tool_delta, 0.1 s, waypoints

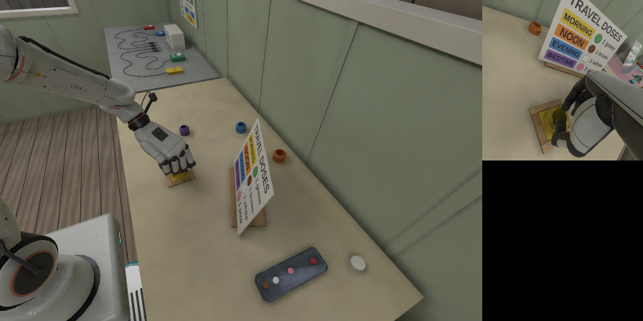R -205 589 516, 0 100 0, 91 0 -41, 7, tips 24 46 155, 25 88 157, 9 61 102, -14 59 89, -30 55 82. Base. Camera 625, 3 72 69, 100 -4 0

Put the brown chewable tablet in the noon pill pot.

R500500499500500500499t500501500i500500500m500501503r500499503l500500503 B500501500
